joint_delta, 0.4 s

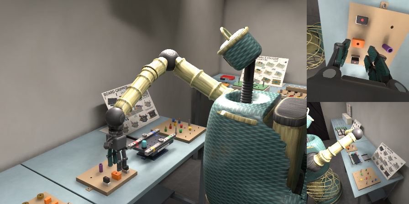R joints 118 2 70 106 -66 -66 13, 538 238 72, -1 0 -100, 99 -16 -1, 50. Torso joints 574. Base. Camera -265 1153 783, 52 -79 -32, -83 -55 0

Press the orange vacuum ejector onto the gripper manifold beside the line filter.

R482489502491485501440500 B500500500
